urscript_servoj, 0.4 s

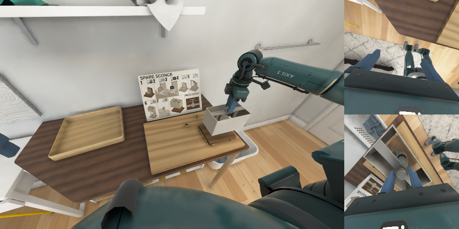R joints 94 76 -90 102 -88 94 -36, 423 -409 234, 0 0 -100, -89 46 0, 36. L joints 115 72 -80 125 -63 112 -121, 311 292 379, 0 0 -100, 0 -100 0, 110. Torso joints 461. Base. Camera 108 -26 574, 70 -23 -68, -31 -95 0
servoj([1.6408, 1.3202, -1.5721, 1.7791, -1.5393, 1.6329, -0.6303]) # right
rq_move(171) # right
servoj([2.0019, 1.2578, -1.4043, 2.1771, -1.1072, 1.9522, -2.1190]) # left
rq_move(0) # left
set_torso([0.461])
set_base([0.000, 0.000, 0.0000])

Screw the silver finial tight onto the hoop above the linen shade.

servoj([1.6030, 1.3228, -1.5290, 1.7773, -1.5413, 1.6380, -1.4800]) # right
set_base([0.000, 0.000, 0.0002])
